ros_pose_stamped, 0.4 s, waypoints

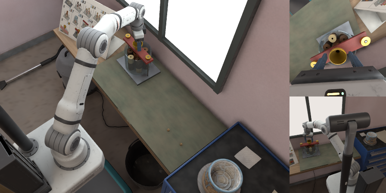R 667 253 209, 2 0 -100, 47 88 1, 70. Base. Camera 8 -555 1285, 36 41 -84, 75 -66 0
pose: {position: {x: 0.6668, y: 0.2531, z: 0.2093}, orientation: {x: 0.240, y: 0.971, z: 0.002, w: 0.008}}
gripper: {position: 0.0704}
base: {forward: 0.0000, left: 0.0000, turn_left: 0.000}

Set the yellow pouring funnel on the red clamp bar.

pose: {position: {x: 0.6656, y: 0.2531, z: 0.2315}, orientation: {x: 0.240, y: 0.971, z: 0.002, w: 0.009}}
